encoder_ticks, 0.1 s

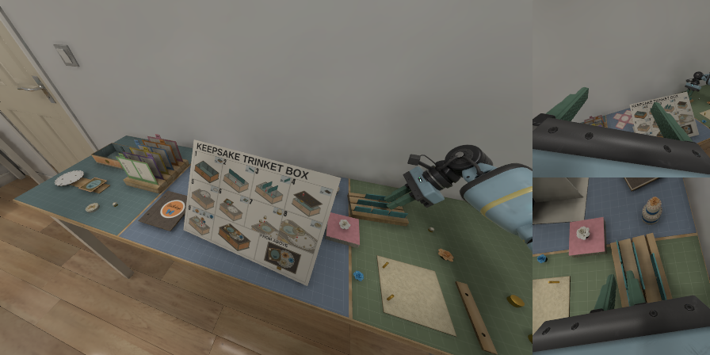R joints 83 45 -48 55 -86 88 -79, 606 -383 86, 8 53 -84, 99 -16 0, 20. L joints 49 63 55 123 -77 85 -16, 338 432 551, 87 -48 -7, -47 -79 -39, 110. Torso joints 434. Base. Head 2 41. Camera 183 3 551, 75 3 -66, 4 -100 0
2995,2564,1507,2677,1065,3044,1146,20,2600,2770,2671,3449,1174,3013,1867,110,434,0,0,2048,2073,2518

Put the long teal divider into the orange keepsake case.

2979,2550,1506,2668,1064,3020,1136,20,2600,2770,2671,3449,1175,3013,1867,110,434,0,0,2048,2073,2518
